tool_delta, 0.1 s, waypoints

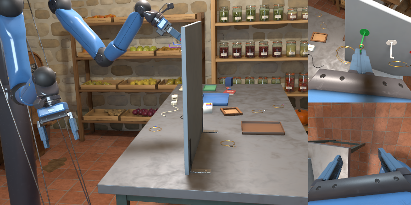R -332 411 1209, 23 94 -26, -97 23 -5, 94. L 119 128 1726, 76 64 -12, -8 -9 -99, 4. Base. Camera 1394, -1 24 97, 100 5 0

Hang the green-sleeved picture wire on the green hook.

R500500500 L497500512499508499496 B500500500
